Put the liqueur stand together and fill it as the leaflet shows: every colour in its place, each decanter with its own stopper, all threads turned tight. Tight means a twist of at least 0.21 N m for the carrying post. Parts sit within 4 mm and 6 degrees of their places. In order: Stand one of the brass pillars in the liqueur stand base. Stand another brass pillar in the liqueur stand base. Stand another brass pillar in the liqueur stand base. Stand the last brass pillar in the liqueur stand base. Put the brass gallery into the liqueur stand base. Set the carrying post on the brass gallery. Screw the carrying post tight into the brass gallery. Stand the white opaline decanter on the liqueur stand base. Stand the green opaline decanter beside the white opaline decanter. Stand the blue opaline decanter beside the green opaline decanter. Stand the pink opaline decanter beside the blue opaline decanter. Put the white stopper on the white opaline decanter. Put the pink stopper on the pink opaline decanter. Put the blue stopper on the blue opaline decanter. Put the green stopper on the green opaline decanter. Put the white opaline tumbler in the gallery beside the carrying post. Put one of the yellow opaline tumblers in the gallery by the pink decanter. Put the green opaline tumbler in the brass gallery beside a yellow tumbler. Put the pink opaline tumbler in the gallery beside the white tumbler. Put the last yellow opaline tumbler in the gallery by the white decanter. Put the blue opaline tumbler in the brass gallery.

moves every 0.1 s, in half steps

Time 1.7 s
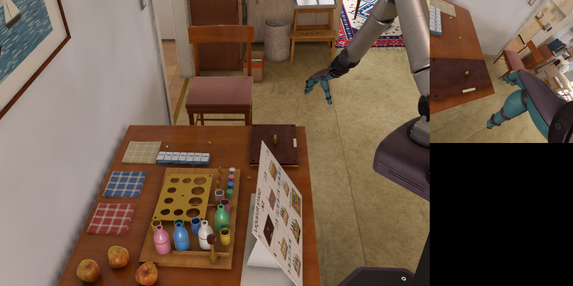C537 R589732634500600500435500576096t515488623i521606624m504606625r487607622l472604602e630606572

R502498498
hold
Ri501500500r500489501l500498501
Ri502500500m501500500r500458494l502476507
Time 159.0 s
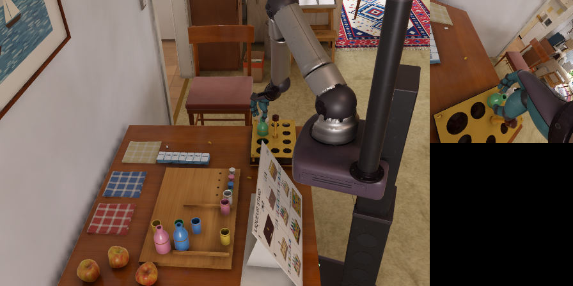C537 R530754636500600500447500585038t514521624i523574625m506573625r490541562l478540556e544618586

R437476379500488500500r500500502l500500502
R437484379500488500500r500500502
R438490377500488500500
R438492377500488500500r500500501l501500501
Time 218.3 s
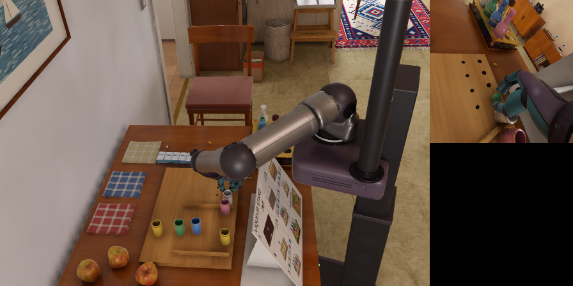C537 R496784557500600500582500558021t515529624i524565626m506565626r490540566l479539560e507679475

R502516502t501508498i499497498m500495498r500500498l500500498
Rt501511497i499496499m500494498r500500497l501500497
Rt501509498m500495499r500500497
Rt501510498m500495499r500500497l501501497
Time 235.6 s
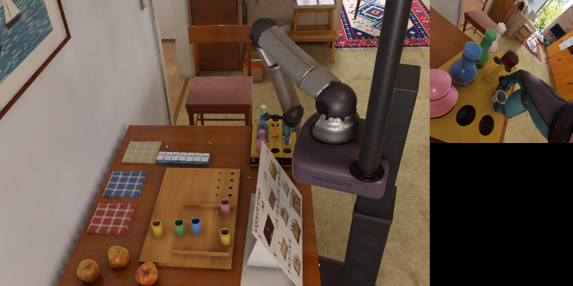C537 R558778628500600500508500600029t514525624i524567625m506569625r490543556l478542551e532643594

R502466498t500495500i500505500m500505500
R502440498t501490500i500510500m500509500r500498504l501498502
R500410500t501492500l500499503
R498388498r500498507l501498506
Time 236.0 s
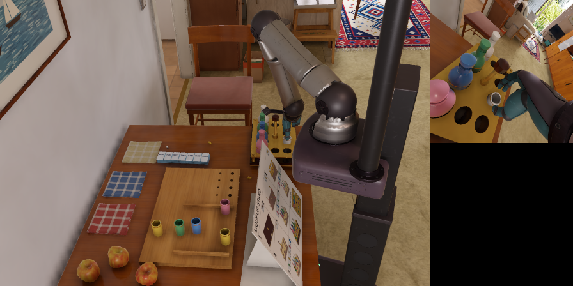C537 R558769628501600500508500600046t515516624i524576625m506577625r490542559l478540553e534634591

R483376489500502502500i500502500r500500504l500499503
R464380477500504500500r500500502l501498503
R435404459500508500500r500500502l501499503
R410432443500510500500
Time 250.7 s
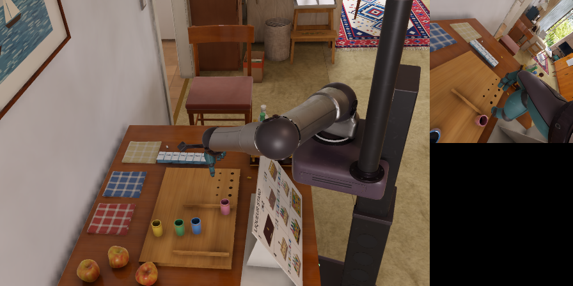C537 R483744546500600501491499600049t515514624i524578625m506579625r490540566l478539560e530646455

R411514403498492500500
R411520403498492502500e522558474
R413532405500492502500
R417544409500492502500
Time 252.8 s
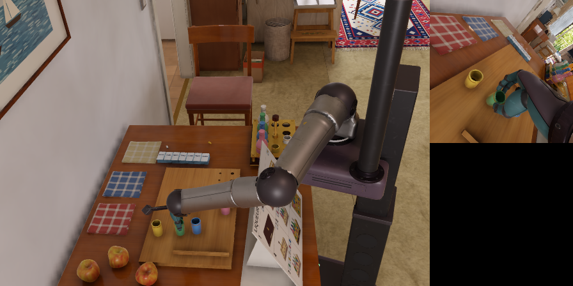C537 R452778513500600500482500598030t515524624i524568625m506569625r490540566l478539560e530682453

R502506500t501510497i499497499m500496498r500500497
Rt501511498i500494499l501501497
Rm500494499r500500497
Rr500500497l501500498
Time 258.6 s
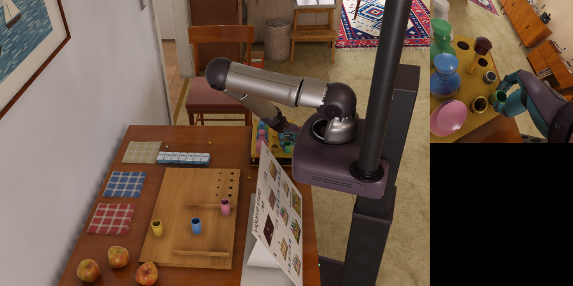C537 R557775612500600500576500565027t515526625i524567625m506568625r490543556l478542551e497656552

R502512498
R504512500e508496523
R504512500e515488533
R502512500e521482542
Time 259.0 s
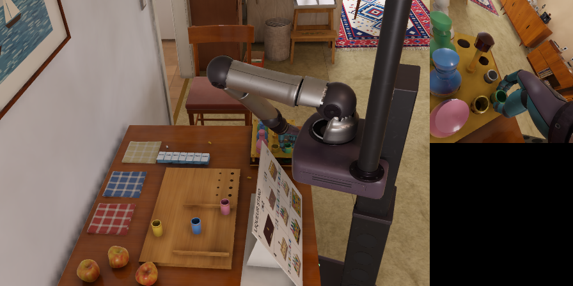C537 R557777612500600500576500565027t515526625i524567625m506568625r490543556l478542551e498656556

R502512500e521480542
R502510500e519488536
R502508498e512494523
R502498498e498504496
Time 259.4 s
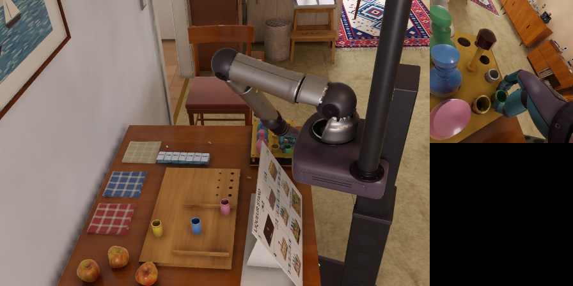C537 R557779612500600500576500565027t515525624i524567625m506567625r490543556l478542551e501653562

Re495502492
hold
hold
hold
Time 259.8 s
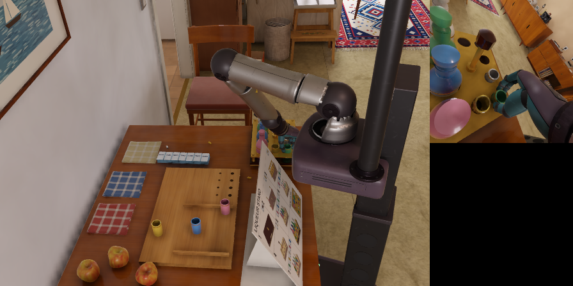C537 R557778612500600500576500565027t515525625i524567625m506567625r490543556l478542551e501653561

hold
Rt501509498i499497499m501496499e504498504
R502498498t500504499i500499499m500498499e509488513
R502494498t500499500i500501500m500501500e515480519
R500488500t500497500i500503500m499503500e515474517
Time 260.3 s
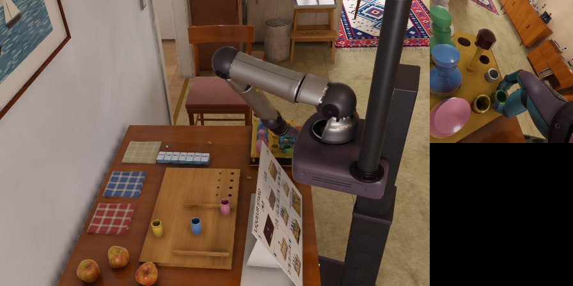C537 R557778612500600500576500565028t515525625i524568625m506568625r490543556l478542551e502652563

R496468498t500495500i500505500m500504500e519450514
R487448491t500489500i500510500m500511500r500498503l501498502e529424510
R462432477500496500500t500492500m500508500r500499503l500499502
R435430463500494500500r500498507l501498505
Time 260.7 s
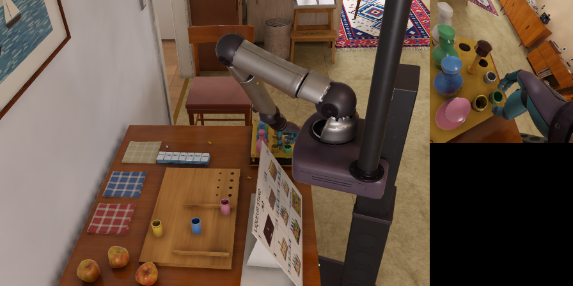C537 R554771611500600500576500565047t515516625i524576625m506578625r490542558l478540553e506640565

R410438445498490500500m500501500l500500504
R397452434498488500500r500500504l500499503
R392466425498486500500r500500502l500500502
R392478417500484500500r500500502e495464441
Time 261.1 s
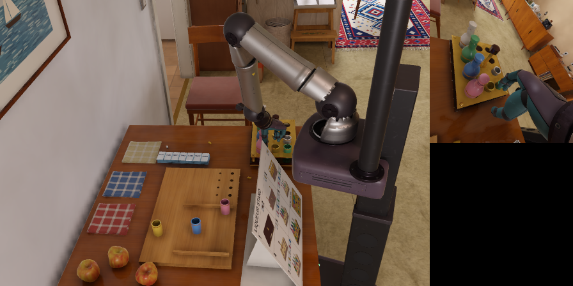C537 R537761601500600500571500570049t515514625i524578625m506579625r490541564l478540557e512624560

R397484412500482502500l501500502e485476435
R401490406500480502500
R406494400500478502500r500499501
R410498397500476500500l500500501
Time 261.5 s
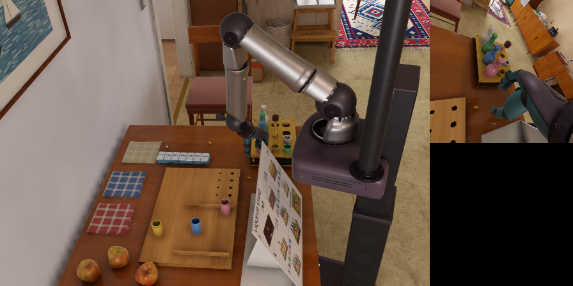C537 R521759587499600500564500577049t515514625i524578625m506579625r490541565l479539559e509621548

R416502391500474500500
R425504388500474500500e481504430
R431508384500472500500e480510426
R435512381498472500500e480514424
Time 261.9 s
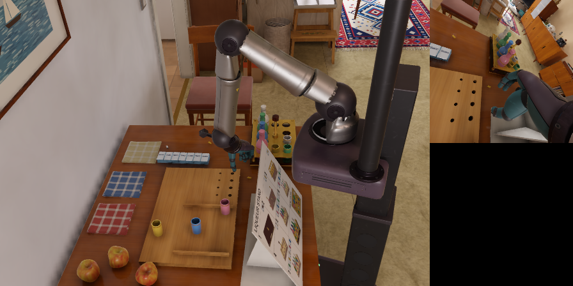C537 R505760565500600500549500587049t515514625i524578625m506579625r490540566l479539560e506621536

R443518379498470500500
R449524382498470502500
R462532395500472502500
R471540413500476502500
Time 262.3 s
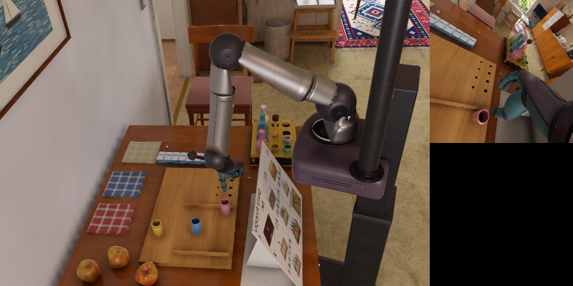C537 R495764544500600500533500594049t515514625i524578625m506579625r490540566l479539560e502626523

R483546440500482500500
R491546467
R497532486
hold
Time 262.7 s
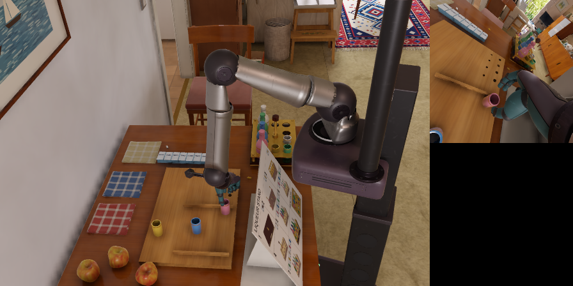C537 R492771536500600500526500597049t515514625i524578625m506579625r490540566l479539560e499633517

hold
hold
hold
R502520500t500506500i500494500m501494500
R502538500t500512500i500488500m501488500
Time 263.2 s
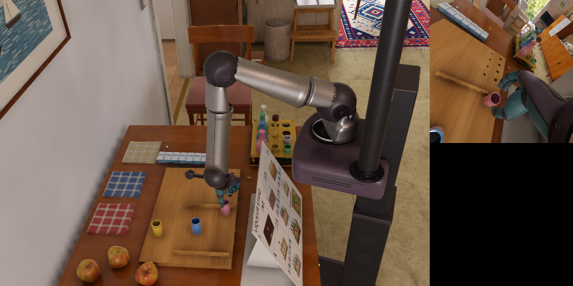C537 R492773536500600500526500597047t515515625i524577625m506578625r490540566l479539560e499634517

R502542500t500512500
R500530502t500505499i500499500m500498499r500500499
R502514502t500499500i500501500m500497500r499500500
R502506502t501503499i499498500
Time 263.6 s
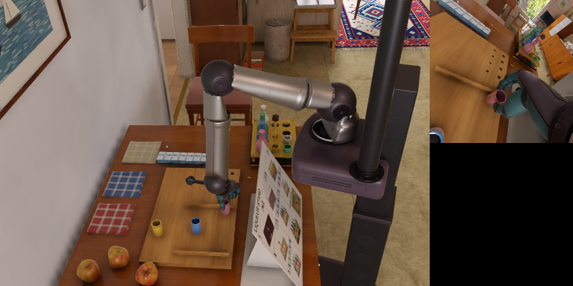C537 R492779536500600500526500597031t515524624i524570625m507569625r490540566l479539560e496640516

Rt501508498i499495499m499495499r500501498l500500498
Rt501510498i499495499m499496498r500500497
Rt500507499l501500497
Rt500507499r500500497
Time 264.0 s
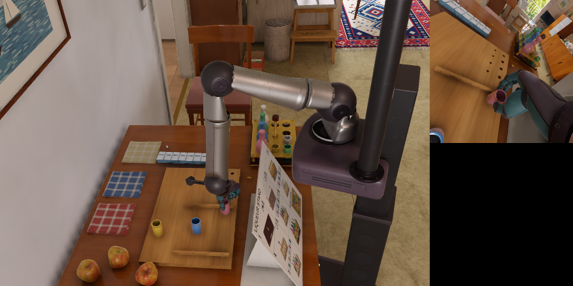C537 R492779536500600500526500597027t515525624i523568625m506567625r490540563l479540557e496640516

Rr500500497l501501498
R502496500l501500498
R504474502t500508498i500496499r500500497l500500498e510476497
R504446504i500495499m500496499l500500498
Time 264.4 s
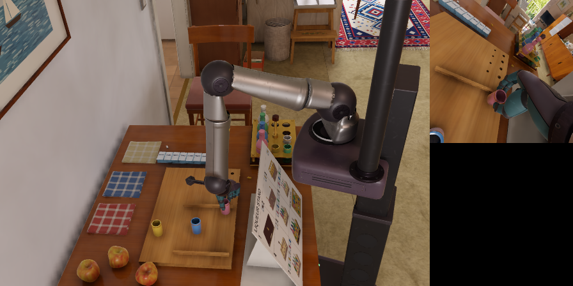C537 R492779536500600500526500597027t515525624i523568625m506567625r490540561l479540555e497639516

R505410508500498500500r500501497l500500498
R511388513500496500500t500509498l500501498
R516374523500494500500r500501498l500501498
R523372534500492500500t500510498i499495499m500495499
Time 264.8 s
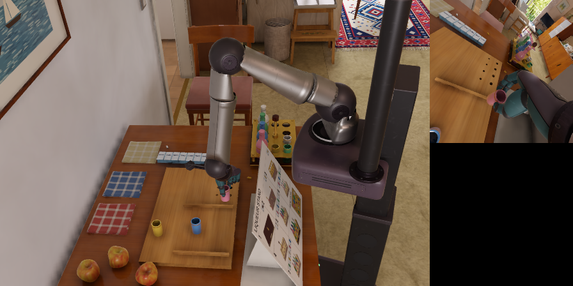C537 R493761537500600500524500597027t515525624i524568625m506567625r490541558l478541552e505623519

R532378549500490500500t501511498r500501499l500501499e584388533
R543388564500486500500l500501499
R552402578500482500500r500501499
R559416591502478500500
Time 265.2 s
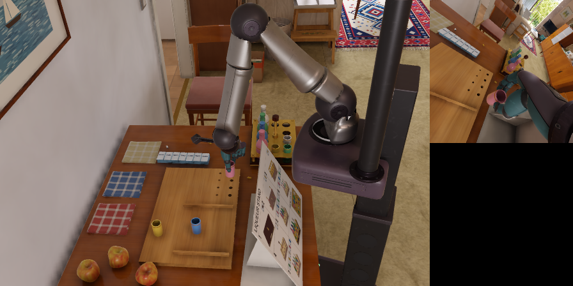C537 R499742546499600500518500598027t515526624i523568625m506567625r490542557l478542551e520604526

R564434601502476500500
R568450608502476500500i500494499r499501500
R571466612500474500500
R573476616500474500500
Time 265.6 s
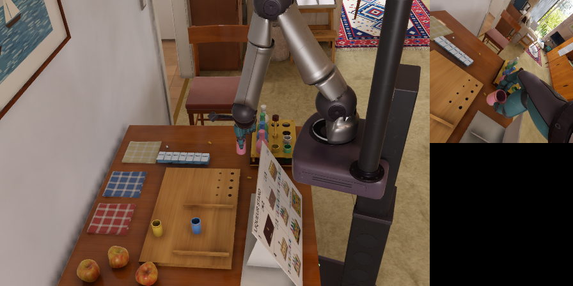C537 R511731566499600500501500600027t515526624i524568625m506567625r490542556l478542551e534594532

R577486616500474500500
R577492616500474500500
R577496614500472500500
R575498614502472500500
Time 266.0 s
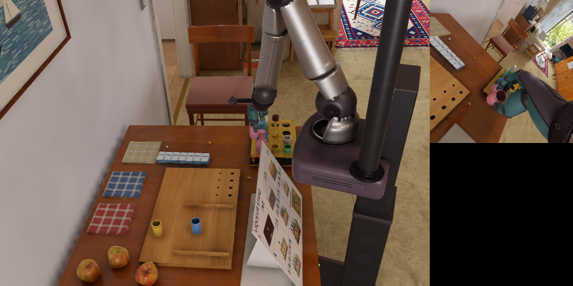C537 R523729586500600499485501599027t515526624i524567625m506567625r490543556l478542551e541592542

R575500614502472500500
R575500616502472500500
R575498616500472500500
R577498616500472500500
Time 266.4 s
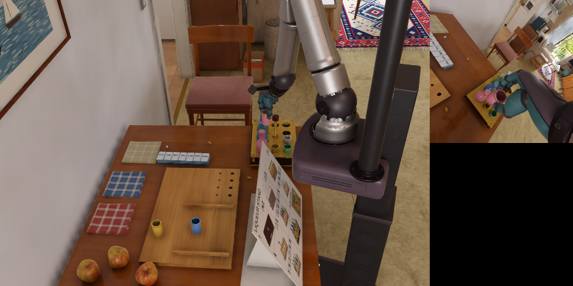C537 R535729604500600500471500596027t515526624i524567625m506567625r490543556l478542551e555592560

R577498616502472500500
R577502616502472500500
R575516612502472500500
R570538606500474500500e652566582
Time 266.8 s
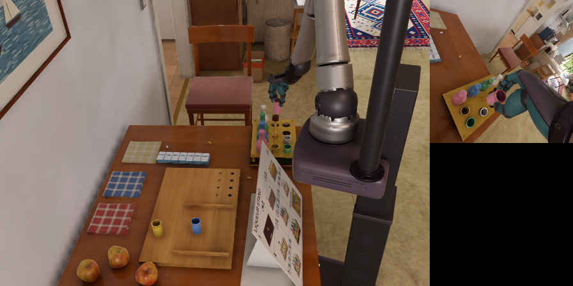C537 R547729625500600500455500589027t515526624i524567625m506567625r490543556l478542551e578597574

R559570587500480502500
R547596570502484502500
R533618545502490502500
R520624530502492500500
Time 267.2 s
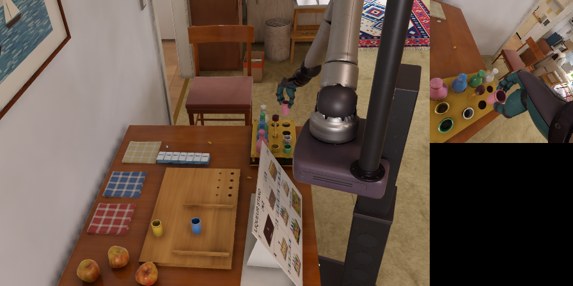C537 R557742640500600499444500583027t515526624i524567625m506567625r490543556l478542551e596613590

R511618515
R506604506
R504582500
R500562498
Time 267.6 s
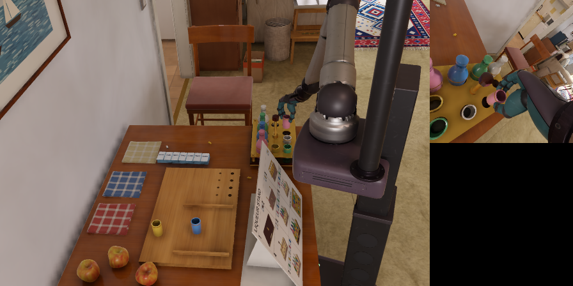C537 R559764643500600500442500582027t515526624i524567625m506567625r490543556l478542551e594629601

R500536498
R500516498
hold
hold
hold
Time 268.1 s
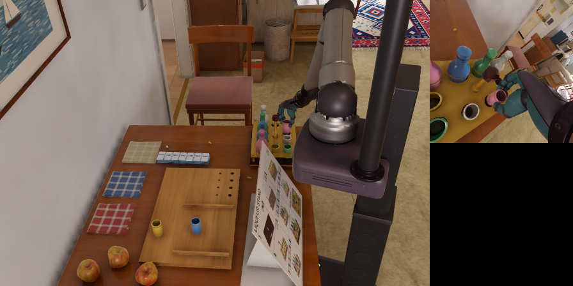C537 R559769643500600500442500582027t515526624i524567625m506567625r490543556l478542551e593633603

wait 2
R500498496
R498498494
hold
Rt502510498i498494498
hold
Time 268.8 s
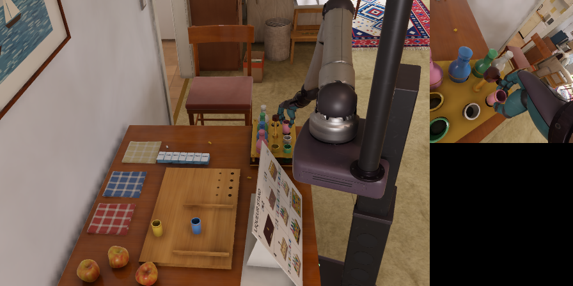C537 R559769643500600500442500582027t515526624i524567625m506567625r490543556l478542551e592633603

hold
R502500498
R502502498
R504506498
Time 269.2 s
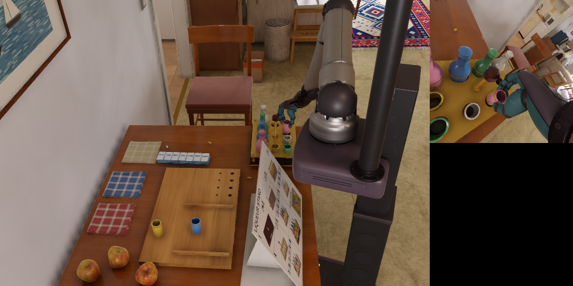C537 R559769643500600500442500582027t515525624i523567625m506566625r490543556l478542551e592633603

R502508498
R502510498
R500510498
R500510498
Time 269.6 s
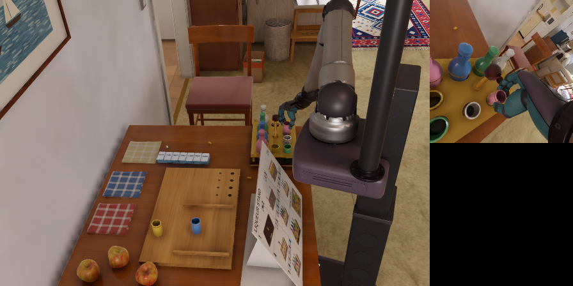C537 R560771643500600500442500582027t515525624i523567625m506566625r490543556l478542551e592635604

R500510498t500511498
R500510498
R500510498
R500510498
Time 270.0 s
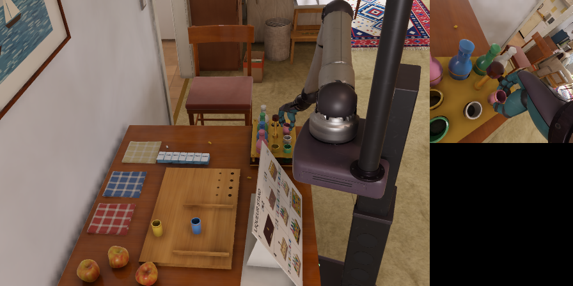C537 R560773643500600500442500582027t515525625i523567625m506566625r490543556l478542551e592636605

R500510498
R500512498
R500512498
R500512498
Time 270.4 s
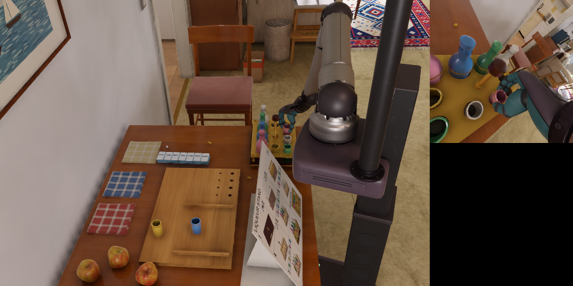C537 R560775643500600500442500582027t515525625i523567625m506566625r490543556l478542551e592639606

R500510498t500510497
R500510498
R500510498
R500510498
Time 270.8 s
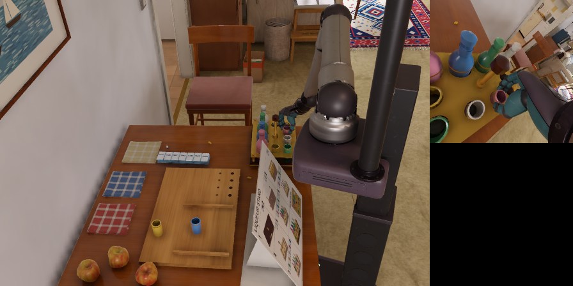C537 R560777643500600500442500582027t514525624i523567625m506566625r490543556l478542551e591640606

R500512498
hold
R500498498
hold
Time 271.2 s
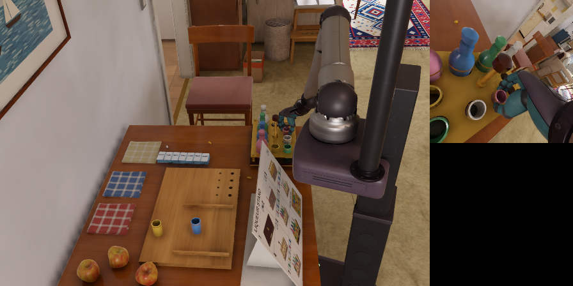C537 R560779643500600500442500582027t514525624i523567625m506566625r490543556l478542551e591642607

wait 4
Ri500495499
Rt500505499i500498499m500498499
R500496498t500499500i500501500m500501500
R500494498t500497500i500502500m500502500
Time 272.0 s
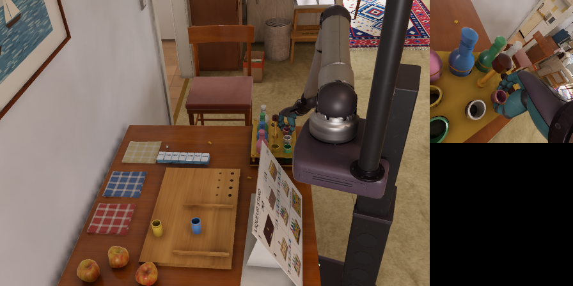C537 R560778643500600500442500582028t514524624i523568625m506567625r490543556l478542551e591641607

R500486498t500496500i500504500m500504500
R500466496t500491500i500510500m500512500r500499502l500499502
R498442496r501497504
R494414494t501495500m500507500r500498506l501498506
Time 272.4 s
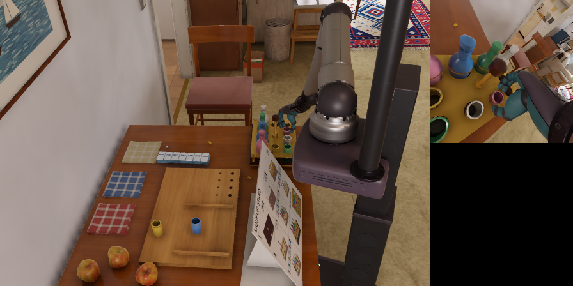C537 R560775643500600500442500582042t514518624i523575625m506575625r490542557l478541552e592637605

R491394489r500499504l501499503
R483380481500498500500l501498504
R474378470r500500502l501499503
R461386455
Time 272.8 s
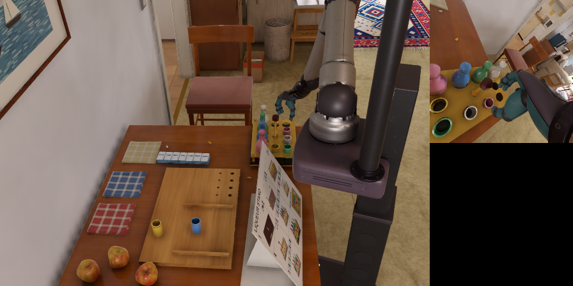C537 R557754640500600500442500581049t515515624i523578625m506579625r490540563l479539557e592619596

R444400441500496500500r500500502
R430426424r500500502l500500501
R417450413498494500500r500500502l500500501
R411474407498494500500
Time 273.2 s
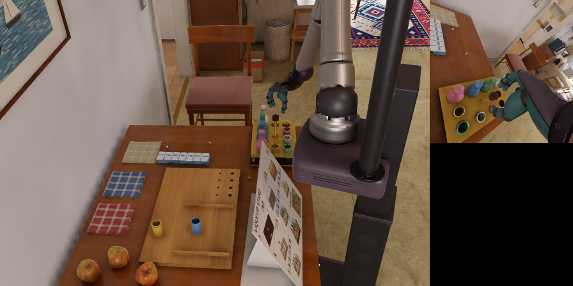C537 R548740631500600501440500580049t515515624i523578625m506579625r490540565l479539559e581605584

R407488404500494500500
R409496405500494500500
R407498402500494500500
R409500403500494500500
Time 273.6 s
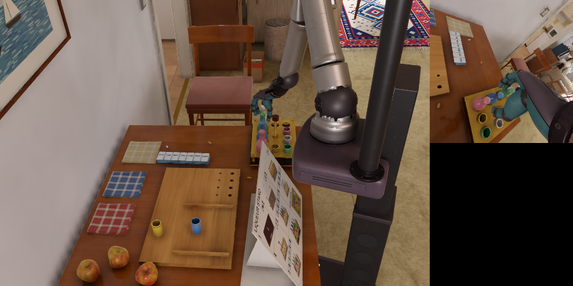C537 R529738612500600500437500578049t515515624i523578625m506579625r490540566l479539559e563601578

R409500403500494500500
R409500403500494500500
R409500405500494500500
R409500403
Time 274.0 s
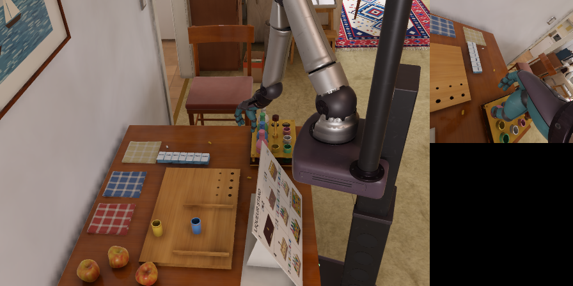C537 R513738595500600500434500576049t515515624i523578625m506579625r490540566l479539559e546600568

R409498403500494500500
R409498403500494500500
R407498402500494500500e438502421
R407500404500494500500e442506419
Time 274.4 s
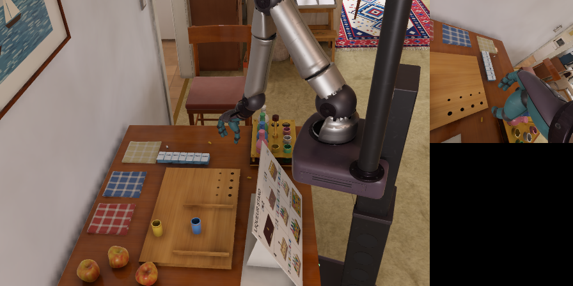C537 R497738578500600500432500573049t515515624i523578625m506579625r490540566l479539559e533600554

R409500405e448508416
R409498405500494502500e451508408
R409498403500494502500e457510404
R409498405500494500500e462512403
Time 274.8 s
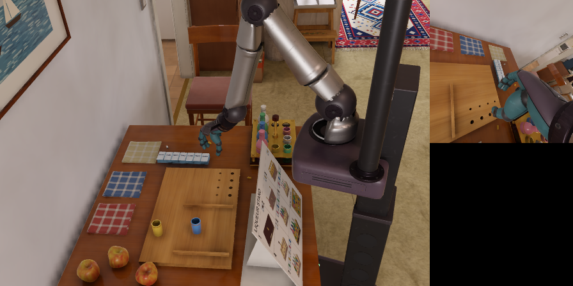C537 R483738564500600500430500571049t515515624i523578625m506579625r490540566l479539559e524602538

R409500405500494500500e467516405
R409500405e469520409
R409502405500494500500e472526418
R411506405500494500500e471530430
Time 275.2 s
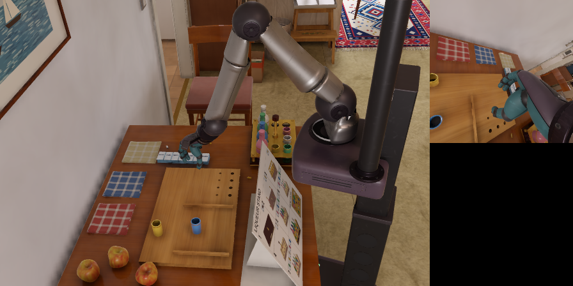C537 R464738545500600500427500569049t515515624i523578625m506579625r490540566l479539559e519605522

R411514407
R413524409498496502500
R415534411498496502500
R418550415500494502500
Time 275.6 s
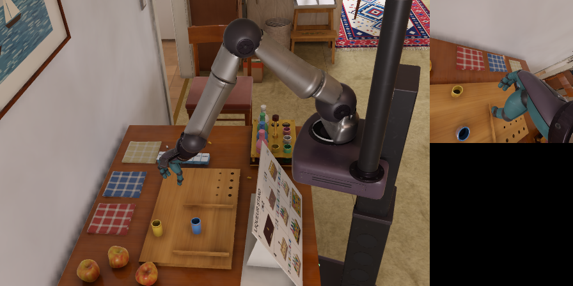C537 R448742528500600500425500566049t515515624i523578625m506579625r490540566l479539559e512613515

R424564420500494500500
R437582431
R448594446
R467596463500498502500e457596466
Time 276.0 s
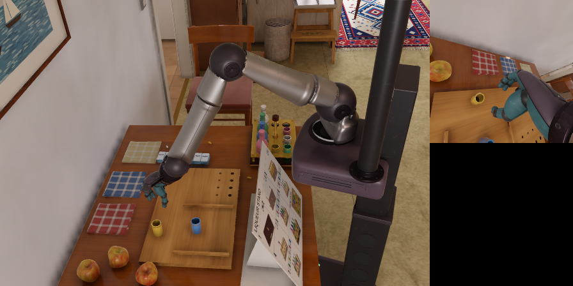C537 R436756515501600500424501564049t515515624i523578625m506579625r490540566l479539559e502628511

R480590478e466588467
R491574489
R496558498
R500534498
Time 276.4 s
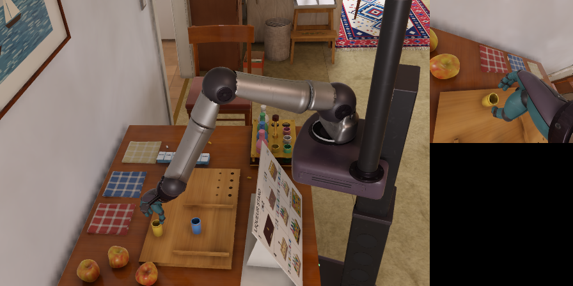C537 R433770512500600500423500564049t515515624i523578625m506579625r490540566l479539559e498641506

R502514500
hold
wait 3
R504498502
R506498504
